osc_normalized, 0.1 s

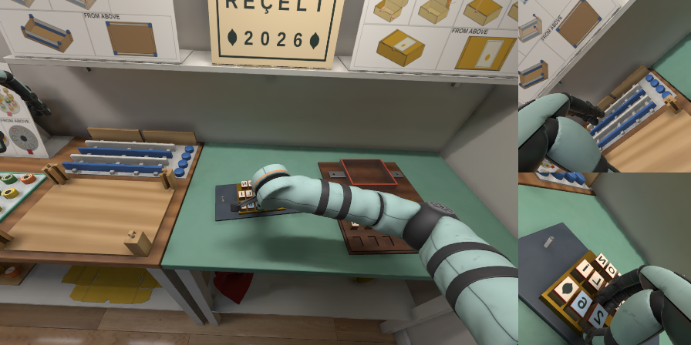R 563 -70 33, 0 0 -100, 100 -1 0, 23, tips 13 21 104, 20 57 105, 5 56 104. L 523 304 328, 0 0 -100, -100 0 0, 81, tips 13 10 103, 18 -89 104, 3 -90 105. Base. Camera 206 -11 509, 70 -11 -70, -13 -99 3

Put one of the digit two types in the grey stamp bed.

[0.000, 0.000, 0.009, 0.000, 0.000, 0.000, 0.29, 0.000, 0.000, 0.000, 0.000, 0.000, 0.000, 0.000, 0.000, 0.000, 0.000, 0.000, 0.000, 0.000, 0.000, 0.000, -1.00, 0.000, 0.000, 0.000, 0.000, 0.000, 0.000, 0.000, 0.000, 0.000, 0.000, 0.000, 0.000]
